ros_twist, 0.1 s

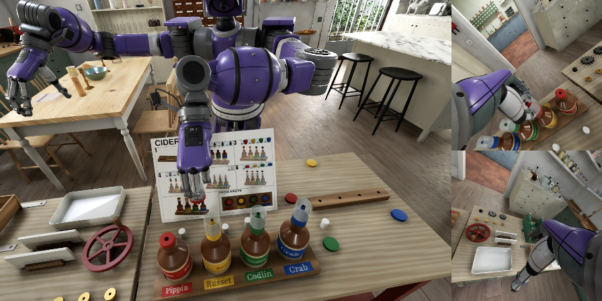R 516 -395 410, 0 0 -100, 100 -6 0, 96, tips 15 -12 123, 21 106 124, 4 106 125, -13 107 122. L 613 97 314, -1 0 -100, -93 -36 1, 28, tips 17 -23 124, 25 -66 126, 5 -67 125, -10 -43 56. Base. Camera 871 262 643, -74 -26 -62, -30 95 -4

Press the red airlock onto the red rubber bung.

right_twist: {linear: {x: 0.000, y: 0.000, z: 0.000}, angular: {x: 0.00, y: 0.00, z: 0.00}}
right_gripper: {position: 0.096}
right_thumb: {thumb_x: 0.000, thumb_y: 0.000, thumb_z: 0.000}
right_index: {index_x: 0.000, index_y: 0.000, index_z: 0.000}
right_middle: {middle_x: 0.000, middle_y: 0.000, middle_z: 0.000}
right_ring: {ring_x: 0.000, ring_y: 0.000, ring_z: 0.000}
left_twist: {linear: {x: 0.171, y: -0.152, z: -0.064}, angular: {x: 0.00, y: 0.00, z: 0.00}}
left_gripper: {position: 0.013}
left_thumb: {thumb_x: 0.000, thumb_y: 0.000, thumb_z: 0.000}
left_index: {index_x: 0.000, index_y: 0.000, index_z: 0.000}
left_middle: {middle_x: 0.000, middle_y: 0.000, middle_z: 0.000}
left_ring: {ring_x: 0.000, ring_y: 0.000, ring_z: 0.000}
cmd_vel: {linear: {x: 0.000, y: 0.000}, angular: {z: 0.00}}
